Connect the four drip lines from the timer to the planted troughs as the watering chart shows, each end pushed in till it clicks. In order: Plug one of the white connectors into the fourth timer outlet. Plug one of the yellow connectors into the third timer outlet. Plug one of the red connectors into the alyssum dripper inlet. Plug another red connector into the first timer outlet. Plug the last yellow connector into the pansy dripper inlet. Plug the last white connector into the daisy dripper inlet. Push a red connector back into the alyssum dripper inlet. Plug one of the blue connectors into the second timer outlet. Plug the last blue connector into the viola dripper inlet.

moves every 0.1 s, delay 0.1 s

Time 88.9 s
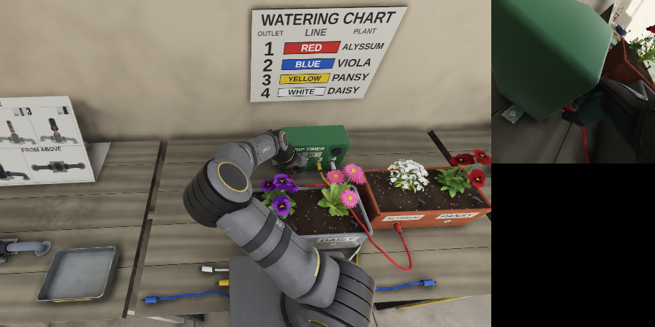C553 R542669367489599513599510504009t512528604i519549605m506549605e491582295 E497553

R499499510m498488494
R499499510
hold
hold
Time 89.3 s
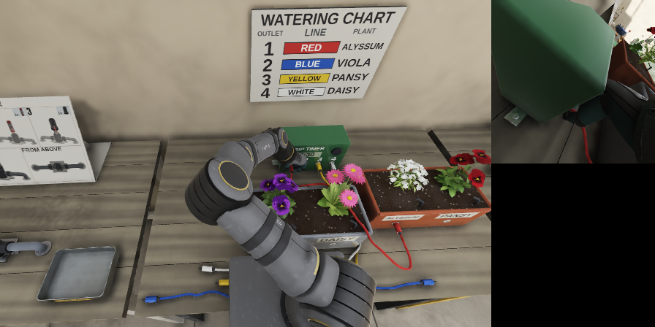C553 R542669368490599513599510504009t510528604i519550605m505549605e491583297 E497553

Rt506526489m500487493
hold
hold
R500500502t503514496i499493498m499493497
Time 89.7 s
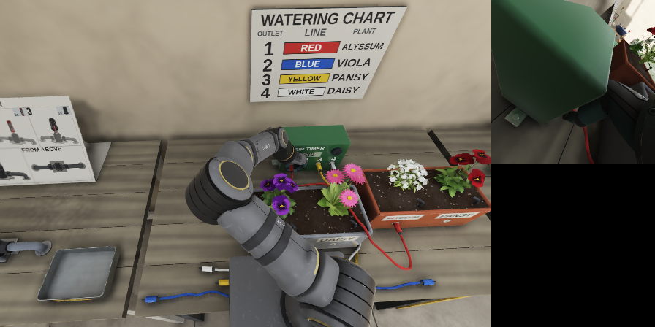C553 R542669369490599513599510504009t511528604i519549605m507549605e491583297 E497553

R501500499t499500500i500501500m498500500
R502500499t499499500m499501500
Ri500502500m499502500
Rt500499500i500502500m500502500
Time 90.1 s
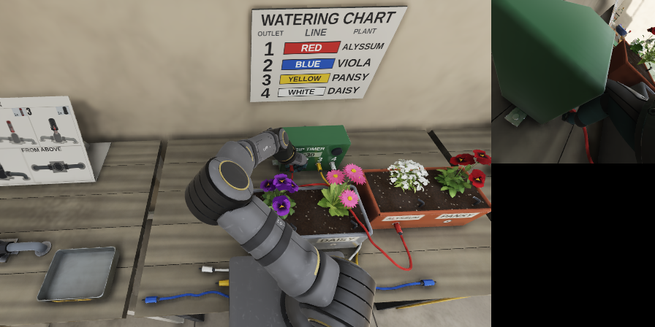C553 R543669368489598514599510505013t510526605i519552605m506551605e491582296 E497553

R501498499t500498499i500503500m500503500
R501487498500499500500t501494499i500506500m500506500
R499475496500496500500t502494500i500504500
R492473493500490500500t502497500i500503500e499482479
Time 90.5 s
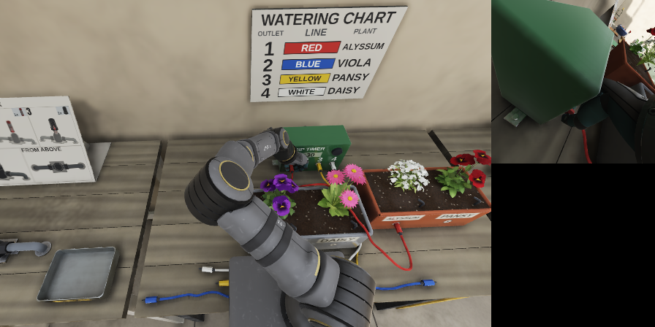C553 R543666367489598514599510506023t511521604i519556605m506556605e491580294 E497553

R484478489499483499500e498480473
R474486487499479498500
R467491486500476498500
R461495485500475498500
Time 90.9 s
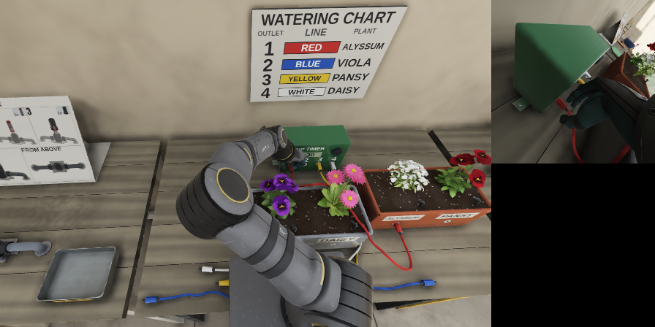C553 R536660364488599511596509525024t512520604i519557605m506557605e490574285 E497553

R456497485500475498500
R453498485500475498500
R452499485501475499500
R451500485501474499500
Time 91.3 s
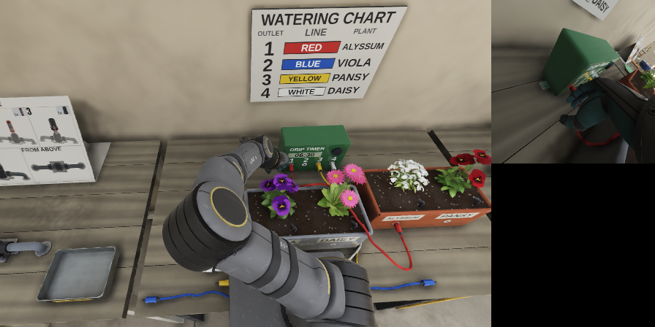C553 R520659358488599508584506554024t512520604i519557605m506557605e490570274 E497553

R450500485501474499500
R449501486501474499500
R448501486501475499500
R448501486501475499500
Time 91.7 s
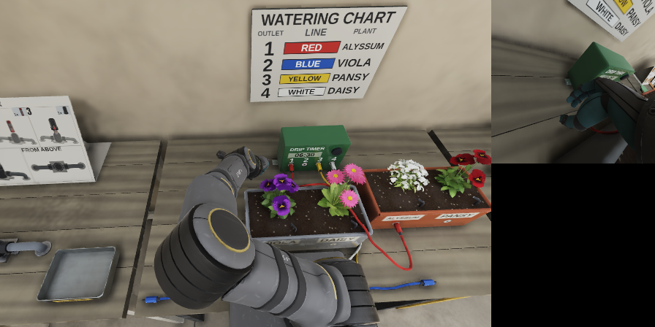C553 R503659354487599506566504575024t512520604i519557605m506557605e491567266 E497553

R449501485501475499500
R449500485501475499500
R449501486501475499500
R448501486501474499500
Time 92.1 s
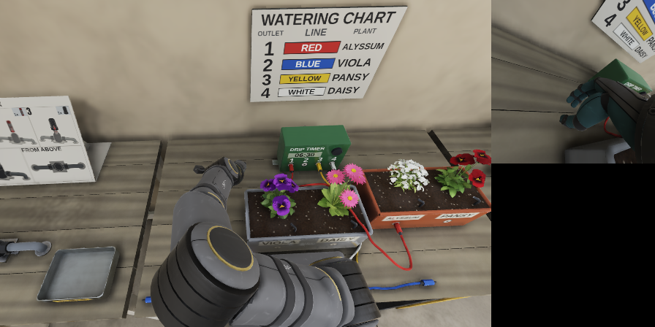C553 R489659350488599504546502589024t512520604i519557605m506557605e492566261 E497553

R448501486501474499500
R448500486502474500500
R449500485502475500500
R452500487502477500500
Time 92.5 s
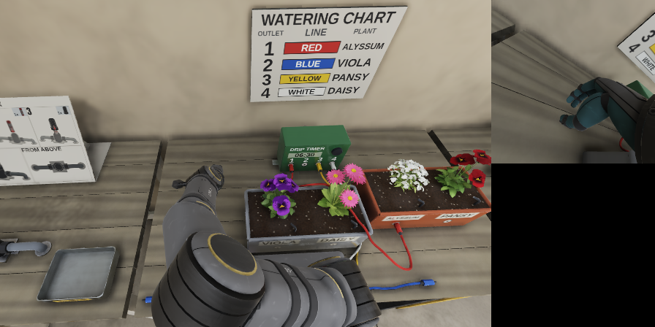C553 R472660345488599502520500598024t512520604i519557605m506557605e493565259 E497553

R457500488501479500500
R465500490501483500500
R473500492501486501500
R483500495500491501500
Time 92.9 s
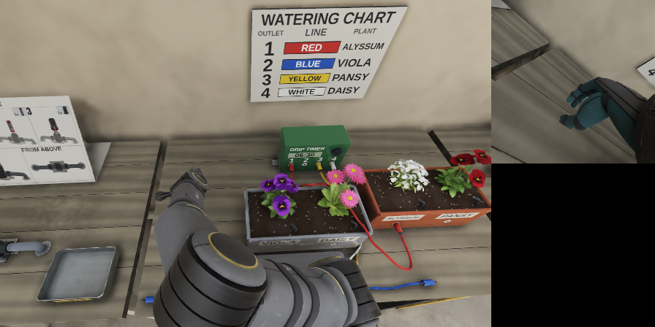C553 R460660341488599501499499600024t512520604i519557605m506557605e493565259 E497553

R491500498
hold
hold
hold
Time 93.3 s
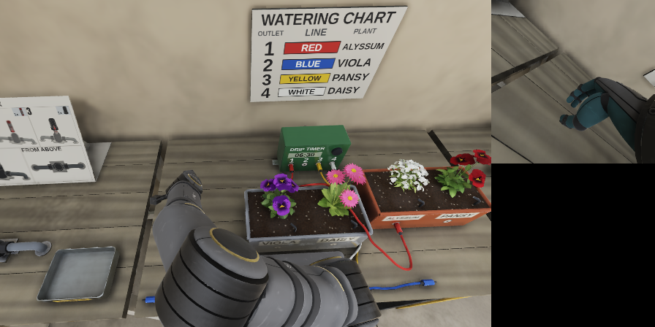C553 R457660341488599500495499600024t512520604i519557605m506557605e494564260 E497553

hold
B498499500
B490495500
B479489500
B468484500
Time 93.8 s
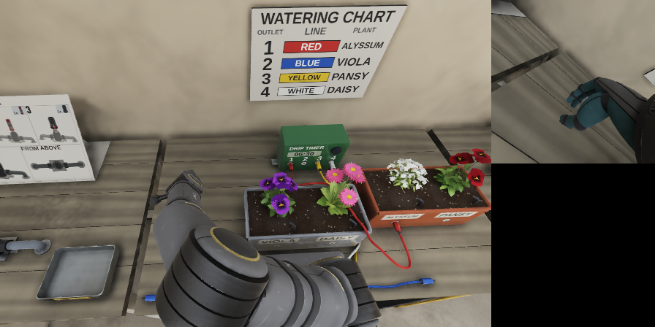C553 R458660340488599500495499600024t512520604i519557605m506557605e495564259 E497553

B459479499
B451475499
B445472500
B442470500
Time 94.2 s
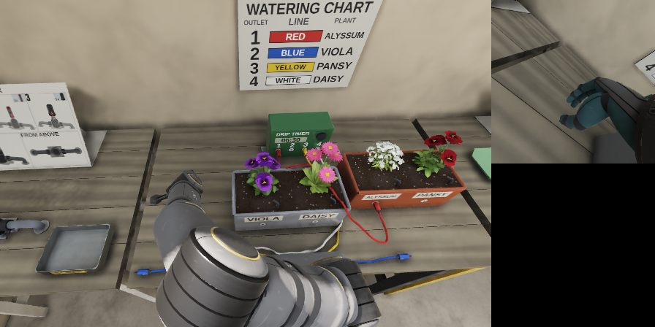C553 R457660341488599500495499600024t512520604i519557605m506557605e494564260 E497553

B440469499
B441470499
B444472500
B450474500
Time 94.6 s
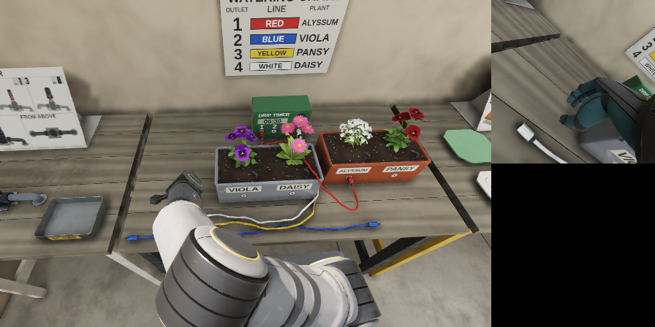C553 R457660341488599501495499600024t512520604i519557605m506557605e494564260 E497553

B457478500
B466483500
B477488500
B488493500
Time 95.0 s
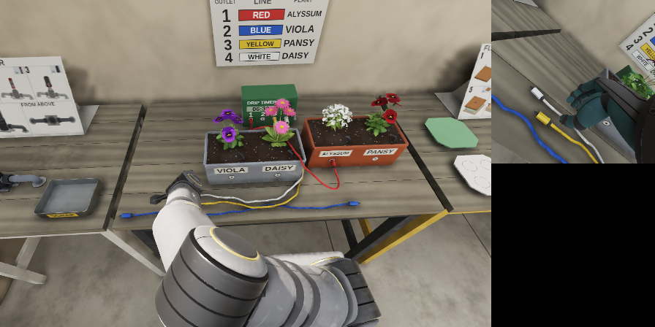C553 R457660341488599501495499600024t512520604i519557605m506557605e493564261 E497553

hold
hold
hold
hold
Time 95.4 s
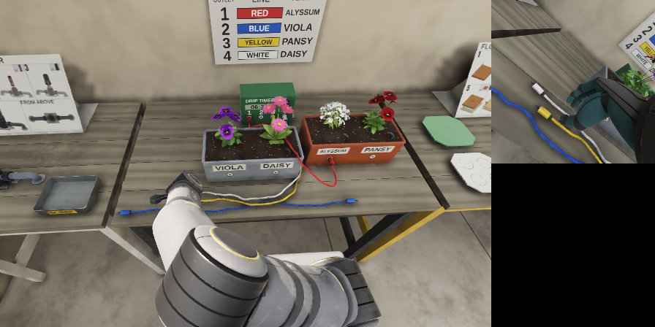C553 R457660341488599500495499600024t512520604i519557605m506557605e494564260 E497553

hold
hold
R495511501
R490523501500501500500
R486535502500502500500
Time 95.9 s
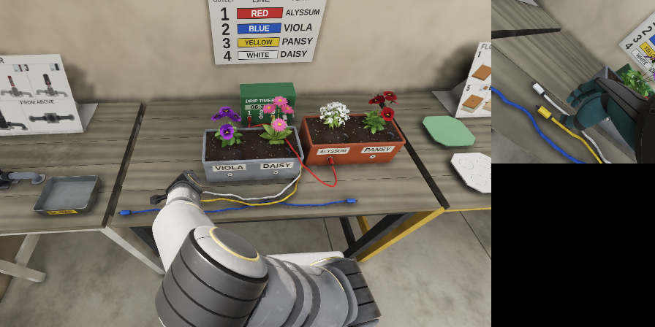C553 R456661341488599500495499600024t512520604i519557605m506557605e492566260 E497553

R486540502
R490538501
R495532501
R498521500
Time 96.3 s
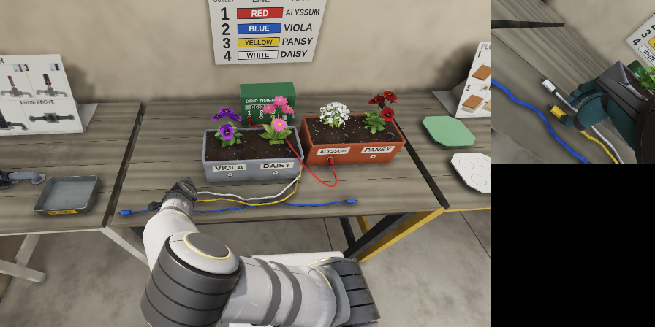C553 R452673341488599501497499600024t512520604i519557605m506557605e485575262 E497553

hold
hold
R501501501
hold
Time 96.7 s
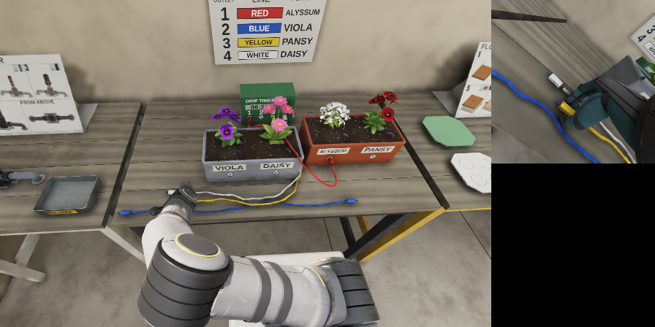C553 R452677341488599501497499600024t512520604i519557605m506557605e484577263 E497553

Rm500501500
Rt500502500i501499500m500498500
Rt500504500i501496500m500496500
hold
Rt500503500i500496500m500496500
Rt500503500i500496500m500496500
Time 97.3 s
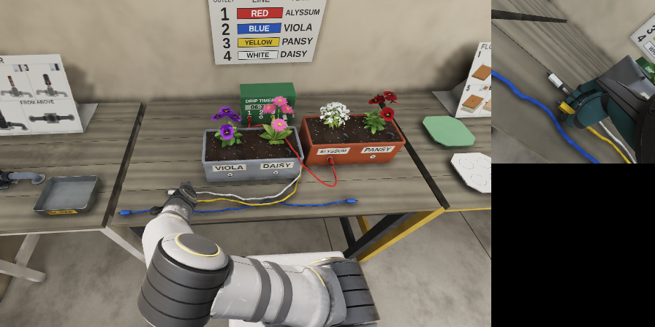C553 R452677341488599501497499600017t513524604i520554605m506554605e484577263 E497553

Ri500496500m500496500
Rt500503500i500496500m500496500
Rt500498500i500499500m500496500
Rt501500500m499500500
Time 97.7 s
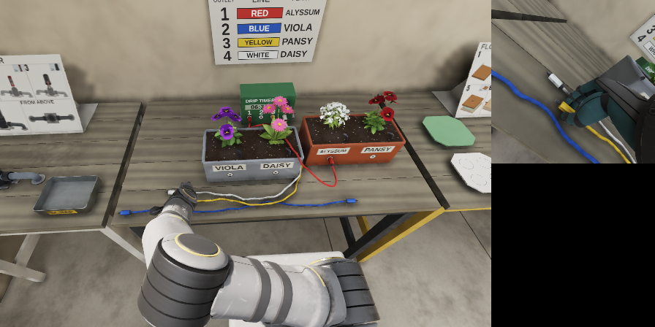C553 R452677341488599501497499600013t513525604i521550605m506550605e484577263 E497553

Rt501508498i499497499m499498499
Rt501517495i498493497m499495497
Rt502520493i498490496m500492496
Rt502518494
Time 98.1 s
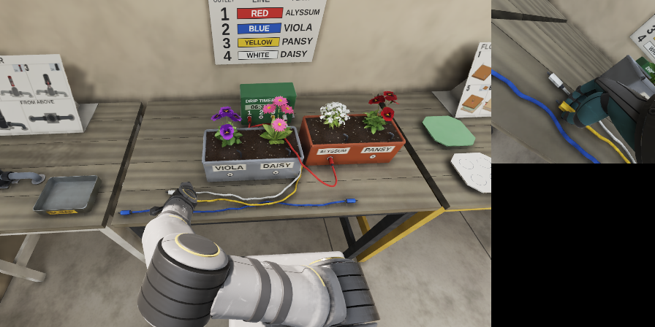C553 R452677341488599501497499600010t513527604i520550605m506550604e484577263 E497553

hold
Rm499492497
hold
hold
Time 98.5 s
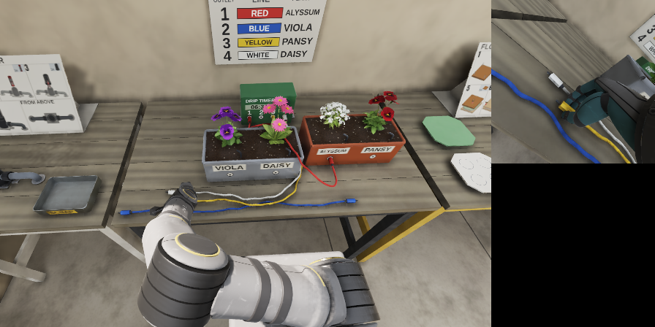C553 R452677341488599501497499600010t513527604i520550605m505550604e484577263 E497553

hold
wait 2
R506487501500502500500
R514473501500505500500
R531462501499510500500
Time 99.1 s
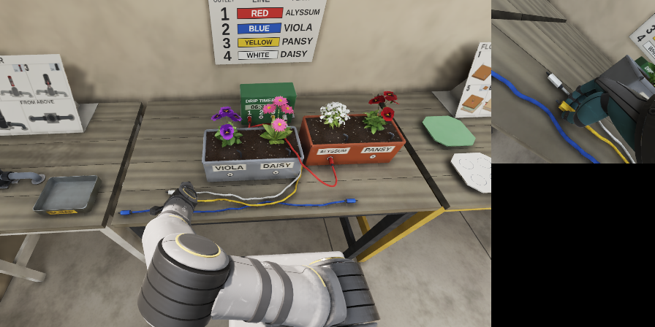C553 R453674341488599501499499600010t513527604i520550605m505550605e485575262 E497553

R547461502499515500500
R561466502498520501500
R568471503498523501500
R572476503498525501500
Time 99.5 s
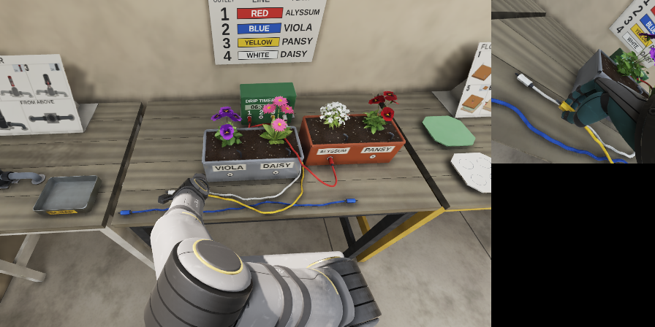C553 R472662342487599502520501598010t513527604i520550605m505550605e492567257 E497553

R574478503498526500500
R573479504498526500500
R572478504498526500500t501518493i498491497
R571477505498527501500
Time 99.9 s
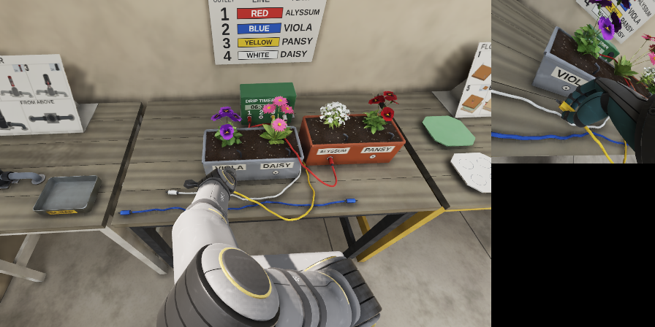C553 R492656343487599504543502590010t513527604i520550605m505550605e497562254 E497553

R571476505498527501500
R571476505498527501500
R572476505499527501500
R572477504499526501500
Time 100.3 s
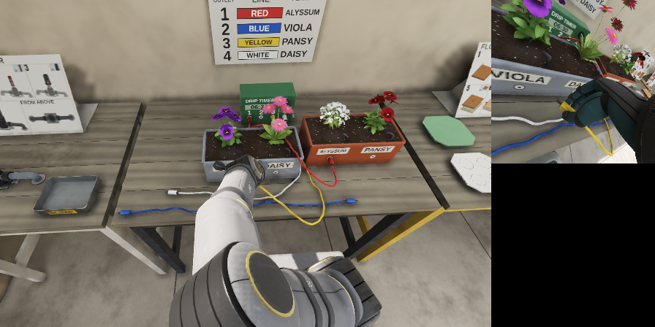C553 R516648344486599506570505571010t512528604i520550605m505550605e500560254 E497553

R574478504499526501500
R575481504499525501500
R576485503499524501500
R576489502499522501500
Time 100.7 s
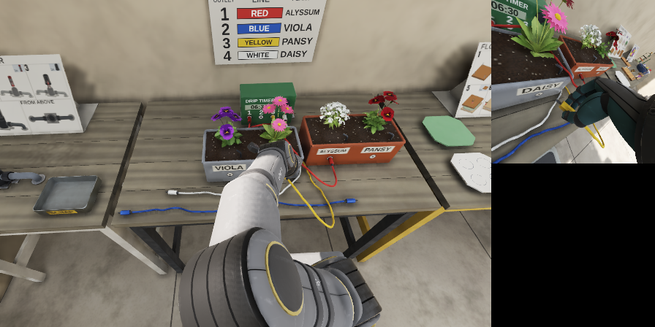C553 R536643345486599508585507553010t512528604i520550605m505550605e501558259 E497553

R577493501499520500500
R577498501500518500500
R577503501500516500500
R576509502500515501500
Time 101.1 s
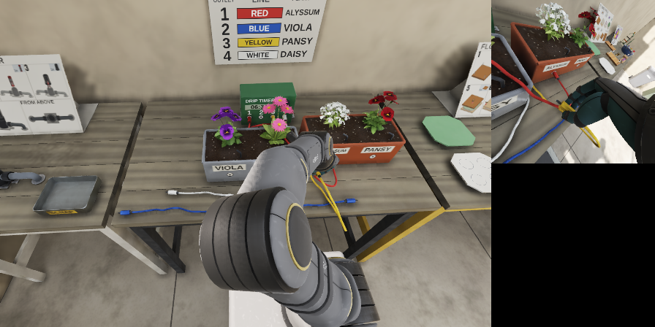C553 R563642346487599510594509532010t512528604i520550605m505550605e506555271 E497553

R576513503500513500500
R575517505500512500500
R573521508500511500500
R571525511501510500500
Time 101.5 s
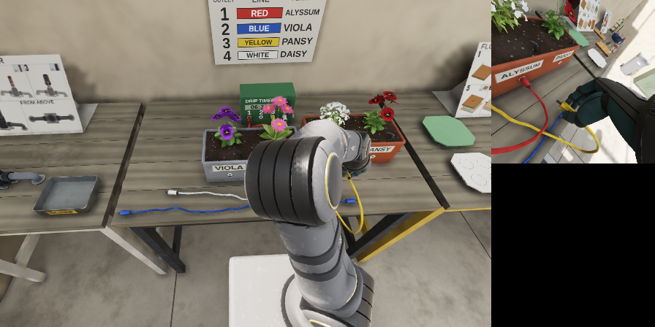C553 R583646347488599511597510521010t512528604i520550605m505550605e518554287 E497553

R569529515501509500500
R566533520501508500500
R562536523501508501500
R555537526501507501500t501517494m499491496
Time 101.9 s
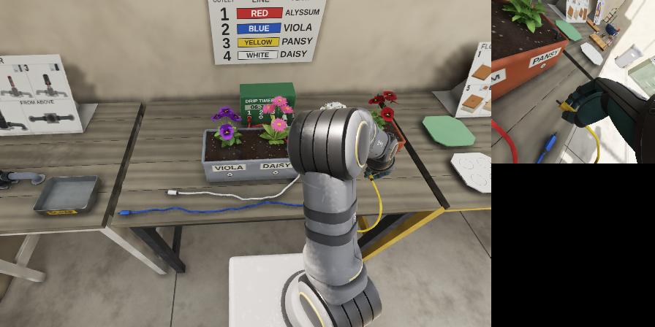C553 R604655352489599512599510511010t512528604i520550605m505550605e532561304 E497553

R548536527501506501500
R537532525
R527527521501503500500
R516518514
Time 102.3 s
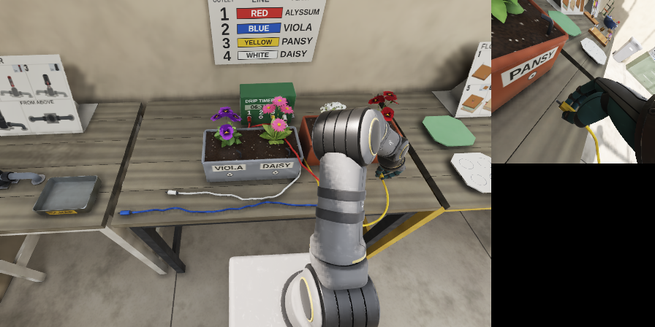C553 R618665359488599513599511506010t512528604i520550605m505550605e543572314 E497553

hold
hold
hold
hold
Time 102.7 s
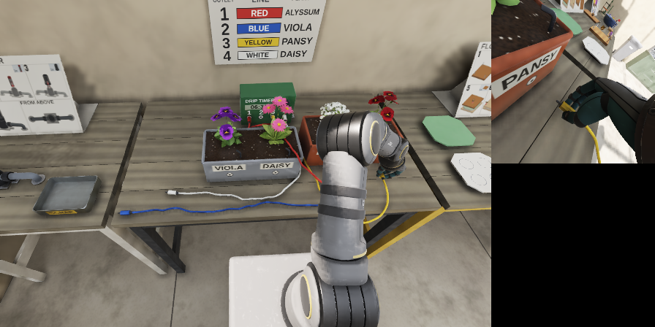C553 R620668361489598514599510505010t512528604i520550605m505550605e545574316 E497553

R500500501
R500500503
R499500512500502500500
R498500522501503500500
R498501530501505500500
R497501533502505500500
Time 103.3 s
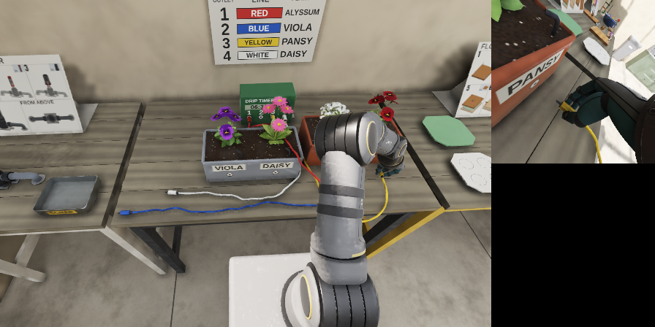C553 R619668365489598514599511503010t512528604i520550605m505550605e544578319 E497553

R498501528
R498501520501502500500
R499500513
R500500508
